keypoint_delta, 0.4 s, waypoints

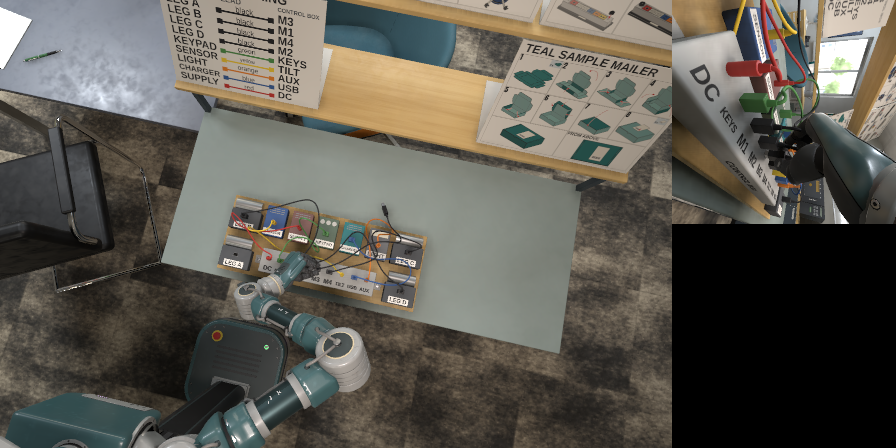R -67 1212 72, 73 67 -9, 20 -9 98, 0, tips 14 38 124, 16 58 125, 6 45 62, -10 43 56, -22 42 51. Base. Camera 2155, -1 99 16, 100 1 0

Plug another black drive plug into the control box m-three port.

R500518486501500504503497512t507540477i509459473r500500500l501499500 B500500500
